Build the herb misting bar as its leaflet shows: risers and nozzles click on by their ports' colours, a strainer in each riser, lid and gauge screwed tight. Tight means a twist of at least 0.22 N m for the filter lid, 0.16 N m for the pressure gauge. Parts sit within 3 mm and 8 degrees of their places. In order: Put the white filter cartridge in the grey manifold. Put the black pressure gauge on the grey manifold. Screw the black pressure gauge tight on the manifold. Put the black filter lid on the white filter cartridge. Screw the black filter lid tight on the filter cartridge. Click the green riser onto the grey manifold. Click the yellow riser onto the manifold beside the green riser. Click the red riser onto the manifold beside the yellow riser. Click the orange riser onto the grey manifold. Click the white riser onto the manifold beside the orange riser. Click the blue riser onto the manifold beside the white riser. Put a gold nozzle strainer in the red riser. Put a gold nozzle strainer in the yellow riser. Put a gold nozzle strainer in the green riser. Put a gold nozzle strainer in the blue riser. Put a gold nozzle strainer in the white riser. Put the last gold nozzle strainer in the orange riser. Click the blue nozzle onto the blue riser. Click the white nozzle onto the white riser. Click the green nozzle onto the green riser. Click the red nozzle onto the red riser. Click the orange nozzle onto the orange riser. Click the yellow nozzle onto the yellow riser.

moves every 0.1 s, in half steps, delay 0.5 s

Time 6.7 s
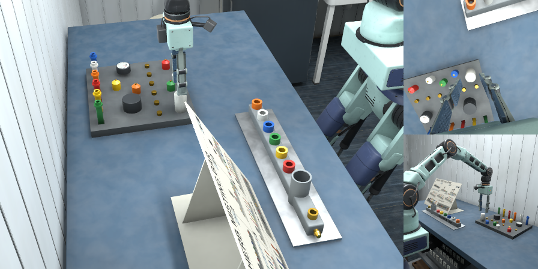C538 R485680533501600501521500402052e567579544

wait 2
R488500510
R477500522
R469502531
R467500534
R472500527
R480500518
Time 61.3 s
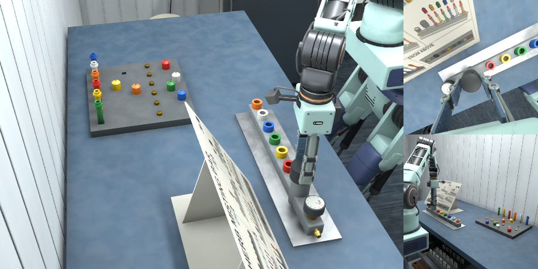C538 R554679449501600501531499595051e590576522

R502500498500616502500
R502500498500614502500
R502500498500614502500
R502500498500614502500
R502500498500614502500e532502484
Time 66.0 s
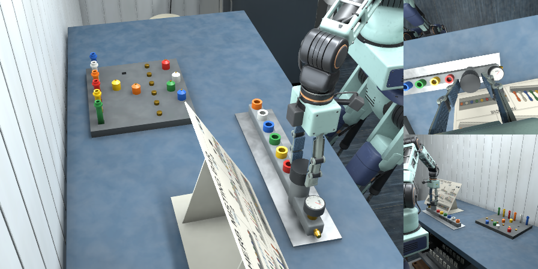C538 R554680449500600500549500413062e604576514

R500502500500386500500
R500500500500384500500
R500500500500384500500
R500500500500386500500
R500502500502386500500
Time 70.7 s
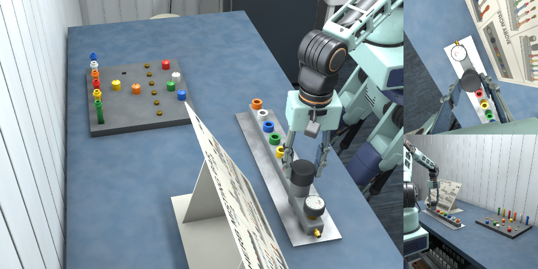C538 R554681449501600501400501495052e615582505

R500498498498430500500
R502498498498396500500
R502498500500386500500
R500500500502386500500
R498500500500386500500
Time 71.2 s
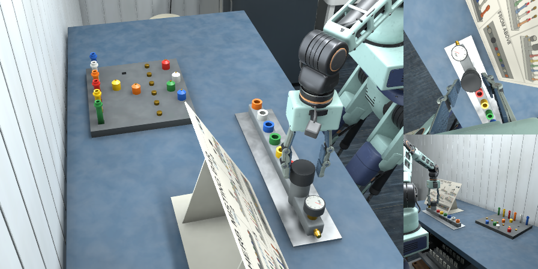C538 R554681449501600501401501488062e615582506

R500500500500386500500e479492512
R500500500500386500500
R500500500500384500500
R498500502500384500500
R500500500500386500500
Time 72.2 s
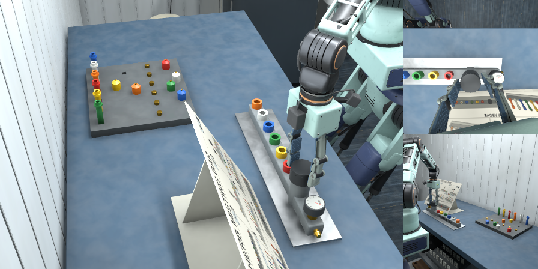C538 R555680449501600500572500430062e602576515

R498500500500386498500
R500502502502386498500
R500502500500386500500
R500500500500386500500
R500500502500384500500e482502511
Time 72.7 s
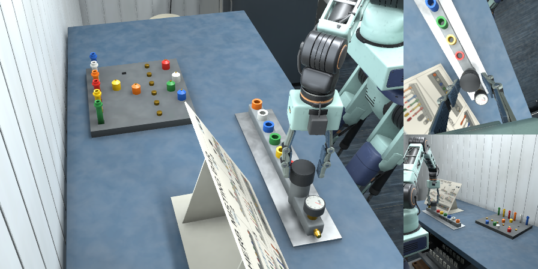C538 R555680449501600500595499531062e596575519

R500502500500386500500
R500500500500408500487
R500500502500452500500
R500500500
hold
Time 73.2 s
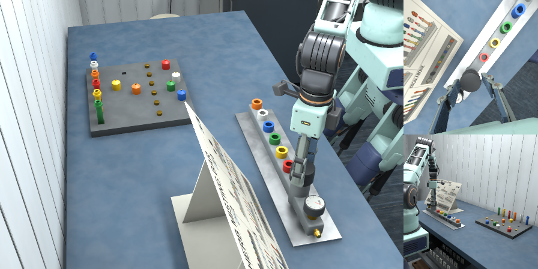C538 R555680449501600501516499599062e589576522

hold
hold
hold
R500500498500500500494
R500500500500522500500
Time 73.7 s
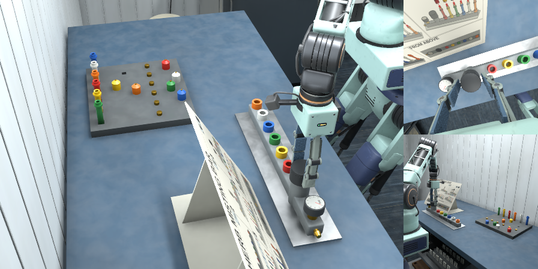C538 R555680449501600500484500599059e587577524

R500500500500568500500
R500500498500602500500
R500500500500614500500
R500500500500616500500
R500500500500616500500
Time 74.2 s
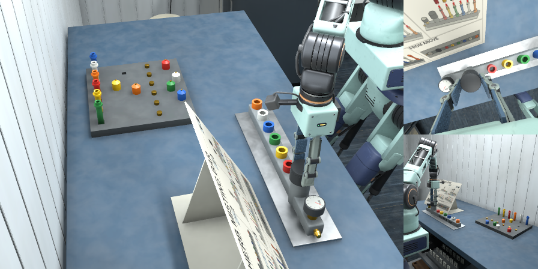C538 R555680449501600501498499600052e587577523

R502500500500614502500
R502498500500614502500
R502498500500616500500e532498482
R502498500500614500500
R502498500500616502500
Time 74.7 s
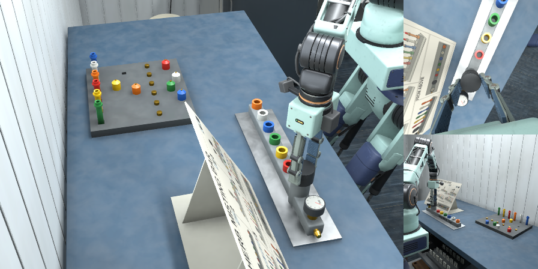C538 R554681449501600501581499558052e593576520

R502498500500614500500
R504498499500614500500
R504498499500616500500
R504498499500616500500
R504498499500616500500
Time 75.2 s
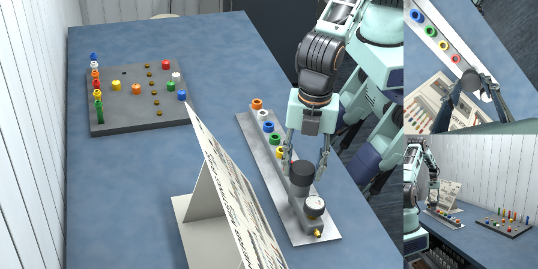C538 R554681449501600500584499446052e600576516

R504498499500614500500
R504498499500614500500e528512481
R505498497500616500500
R505498497500614500500
R505498497500614500500
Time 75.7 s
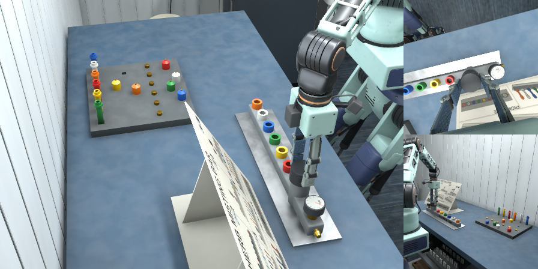C538 R554681449501600500500500400052e606577512

R505498497500616500500
R505498497498594500500
R505496497498548500500
hold
hold
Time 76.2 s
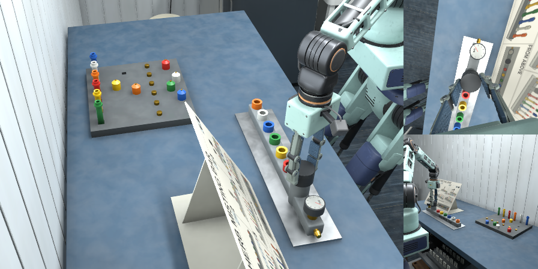C538 R554681450501600501407501463052e613581507

R502500500500500500500
hold
hold
hold
R500500500500500500500
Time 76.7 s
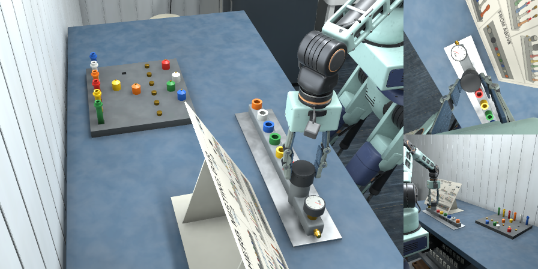C538 R554681450501600501400501495052e615582506

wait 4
R500500500500500500510
hold
hold
hold
R500500500500472500500
R502498498500428500500
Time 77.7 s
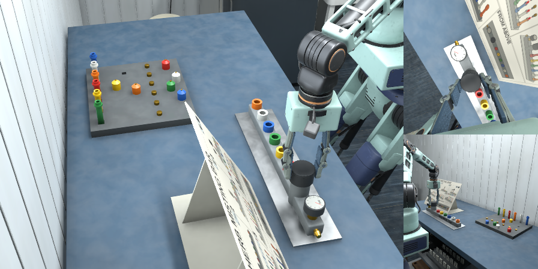C538 R554681450501600501400501496053e615582506

R503496496500400500500
R502498498500392500500
R500500500500390500500
R500500502500390500500
R500500502500390500500
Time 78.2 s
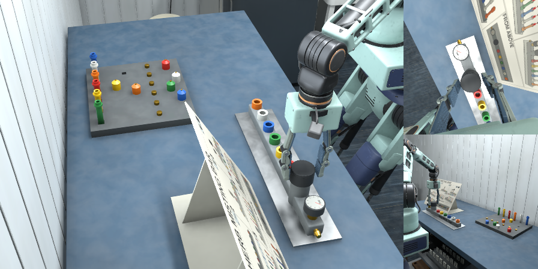C538 R554681449501600501404501471062e614581507

R498500500500392500500e482494511
R500500500500392500500
R500502498500392500500
R500500500502392500500
R500500500502390500500
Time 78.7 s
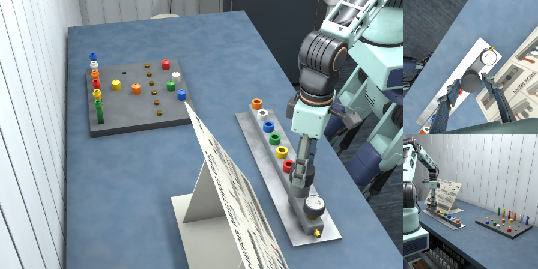C538 R555681449501600500487500401062e607577512

R500500500500392500500
R500500502500392498500
R500500500500392498500
R500502500500392500500
R500500500500390500500
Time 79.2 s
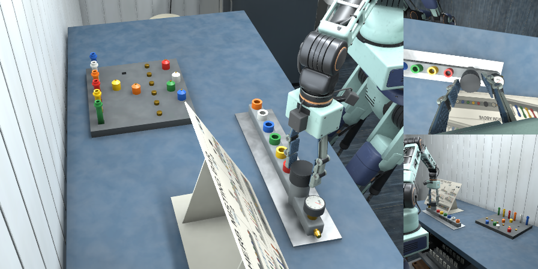C538 R555681449500600501579500439062e601576515

R500500500500390500500e482502511
R498502500500390500500
R500502500500390500500
R500500502500392500500
R500500502500392500500
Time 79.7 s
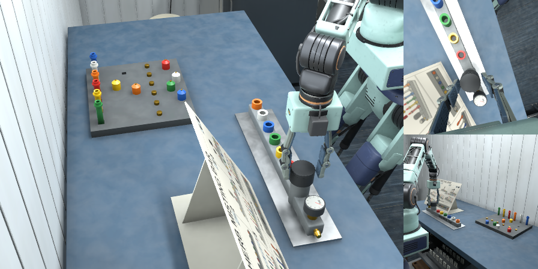C538 R555681449501600500593499537062e594576519

R500500500500392500500
R500500500502392500500
R500500500500414500486
R500500500500460500500
hold
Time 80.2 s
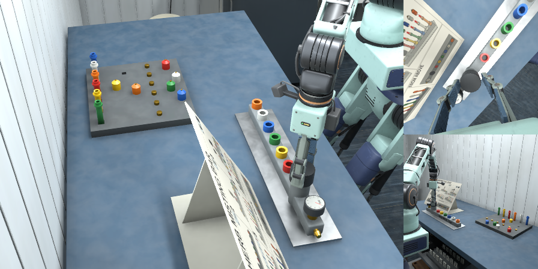C538 R554681449501600500516499599062e588577523

hold
hold
hold
R500502500500526500496
R500502500500572500500
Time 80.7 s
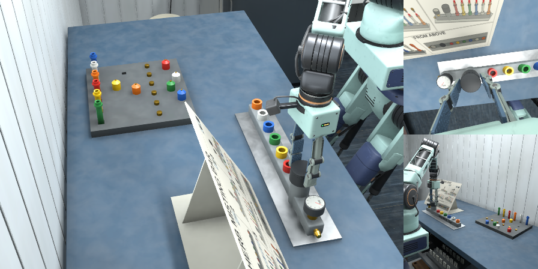C538 R554681449501600501467500594051e584578525

R500502500500602500500
R500500500500612500500e530492483
R500500500500596500500
R500500500500564502500
R500500500500544502500
R500500500500538500500
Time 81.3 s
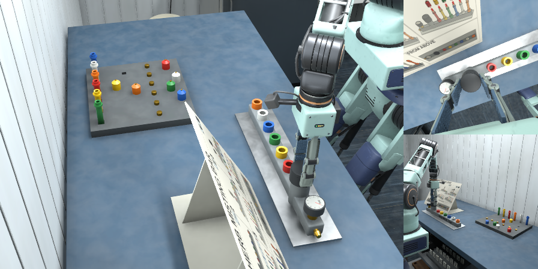C538 R554681449501600501523499597051e587577523

R500500500500538500500
R502500500500538500500
R502500500500554502500
R502500500500584502500
R502500500498588502500
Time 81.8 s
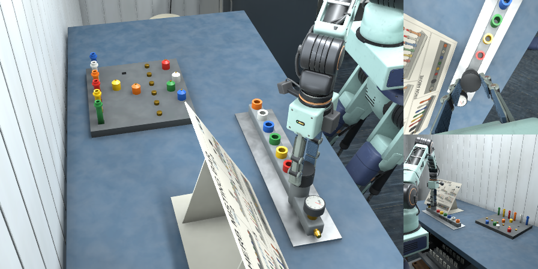C538 R554681449501600501568498573051e591576520

R502500500498564502500
R502500500500544502500
R502500500500538500500
R502500500500538500500
R502500500500538500500
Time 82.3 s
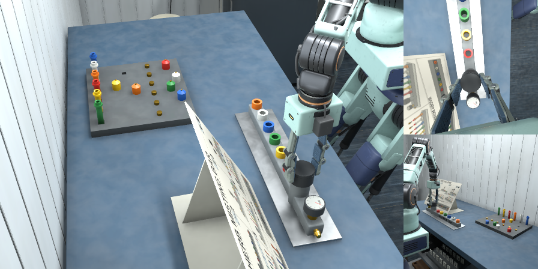C538 R554681449501600501598499520051e595576519

R502500500500554500500
R502500498500584500500e525502485
R502500498500606500500
R502500498500612500500
R502500498500612500500
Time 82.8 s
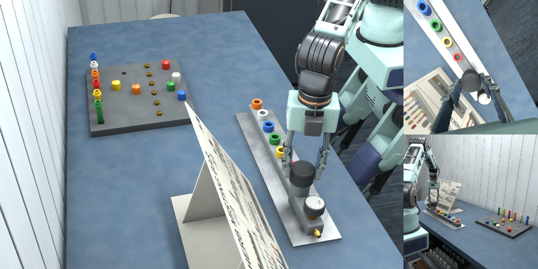C538 R554681449501600500598499481051e597576517

R502498498500614500500
R504498499500614500500
R504498499500612500500
R504498499500600500500
R504498499500582500500
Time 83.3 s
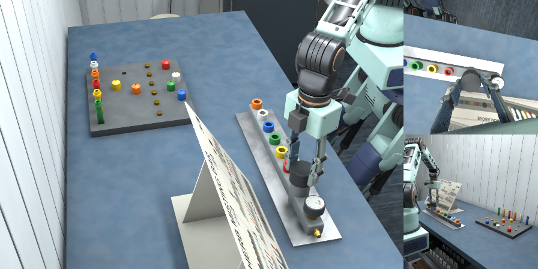C538 R554681449501600500542500409051e603577513

R504498499500560500500
R504498499500538500500e514508491
R505498497500526500500
R505498497500522500500
R505498497500522500500
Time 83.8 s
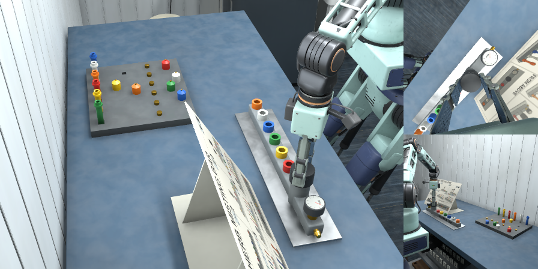C538 R554681449501600501444501417051e609578510

R505498497500522500500
R505498497500522500500
R505498497500522500500
R505498497500522500500
R505498497500522500500
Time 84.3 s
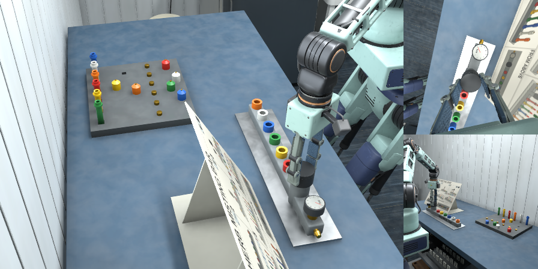C538 R554682449501600501425501434051e611580508

R500500500500492500500
R500500502500484500500
hold
hold
hold
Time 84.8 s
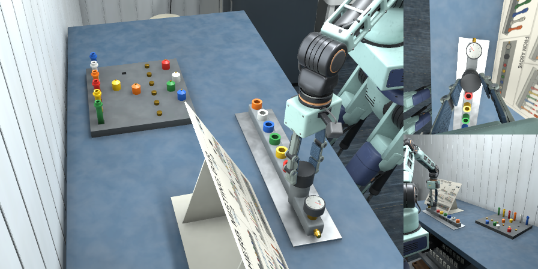C538 R554682449501600501414501449051e612581508

R500500500500508500500
R500500500500516500500
R500500502500514500500
hold
hold
R500500502500502500511
